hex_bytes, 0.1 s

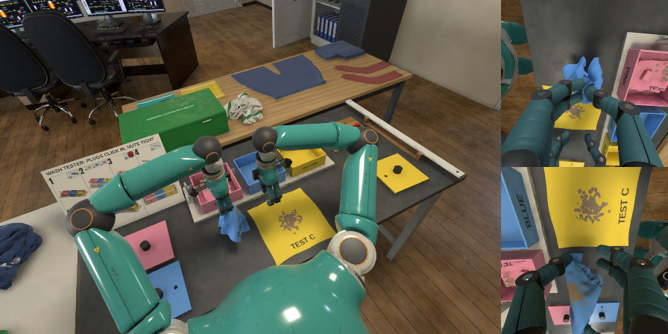R 1 671 526, 0 100 -1, 43 -1 -90, 36, tips 0 -27 146, 12 26 147, -12 26 147. L -142 643 469, 0 100 0, -44 0 90, 0, tips 0 9 144, 12 -7 145, -12 -9 145. Base. Camera 850, -6 71 70, 100 9 0

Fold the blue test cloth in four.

800800800800800800B648008008008008008008008008008517FB85B80B80580EFF2800800800800800800800800800800800800
